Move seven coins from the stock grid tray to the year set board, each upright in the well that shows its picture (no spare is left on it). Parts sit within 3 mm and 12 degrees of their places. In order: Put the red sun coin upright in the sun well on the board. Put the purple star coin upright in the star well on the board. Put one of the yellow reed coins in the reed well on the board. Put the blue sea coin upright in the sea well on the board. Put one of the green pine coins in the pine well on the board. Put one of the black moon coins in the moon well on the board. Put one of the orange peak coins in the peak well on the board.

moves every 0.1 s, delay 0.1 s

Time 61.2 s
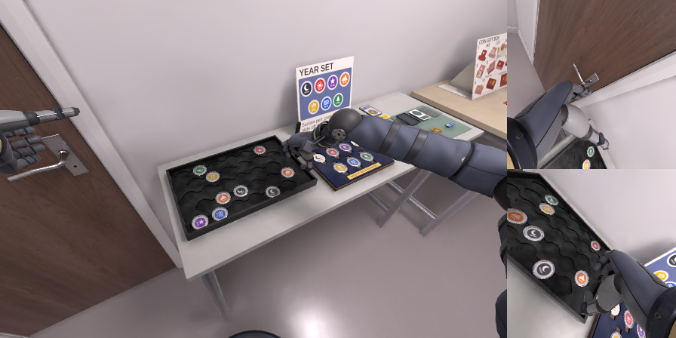C547 R531620368500600500436500577030t516516607i516578607m507543574r490540566l479539559e613567302 L410555327516537592591460501096t515512623i521394624m504394625r487393622l472396602e365557244

R451502484500501501500e475503519
R451503483
R451503483
R450504483
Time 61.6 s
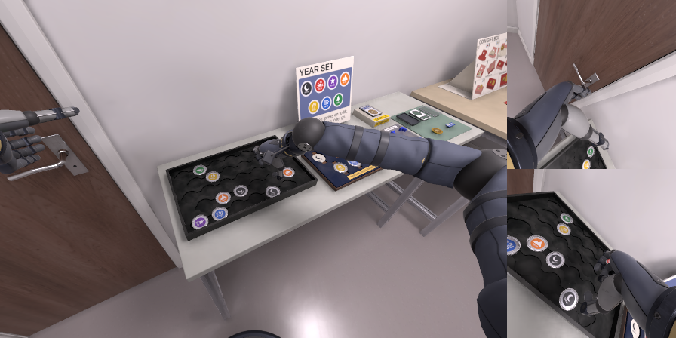C547 R509621360500600500437500578030t516516607i516578607m507543574r490540566l479539559e601568310 L410555327516537592591460501096t515512623i521394624m504394625r487393622l472396602e365557244

R453506485
R465516489
R478524492
R490519496
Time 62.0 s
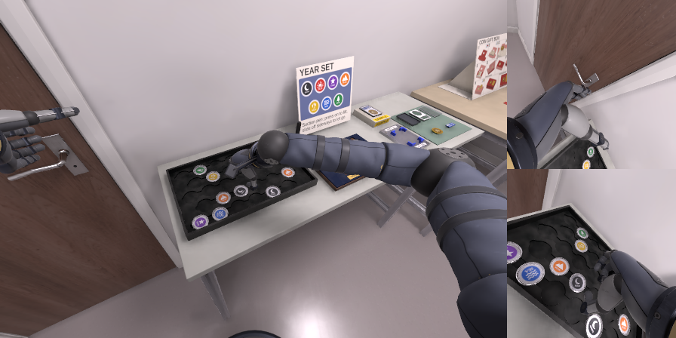C547 R492626354500600500437500578030t516516607i516578607m507543574r490540566l479539559e587573316 L410555327516537592591459501096t515512623i521394624m504394625r487393622l472396602e366557244

R498509499e497501501
Re499497501
hold
hold
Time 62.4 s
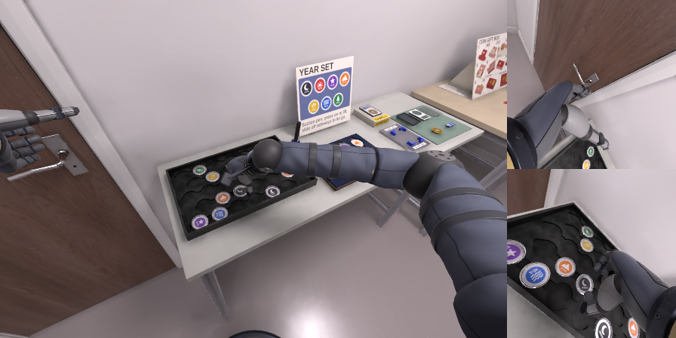C547 R490630354500600500437500578030t516516607i516578607m507543574r490540566l479539559e584575317 L410555327516537592591460501096t515512623i521394624m504394625r487393622l472396602e365557244

hold
R501507499
R501515498
R500517499
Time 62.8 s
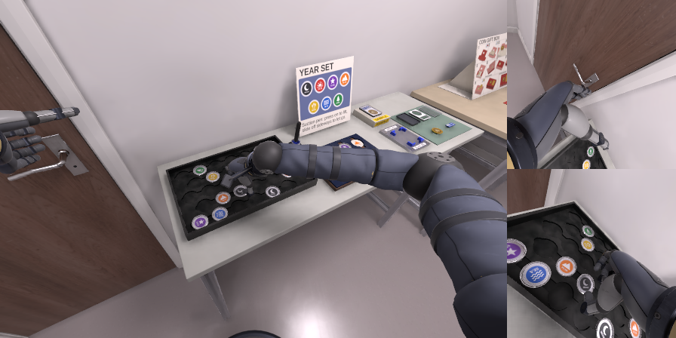C547 R490632353500600500437500578030t516516607i516578607m507543574r490540566l479539559e584576316 L410555327516537592591460501096t515512623i521394624m504394625r487393622l472396602e365557244

R500513500
R500509500
R500505500
R500502500
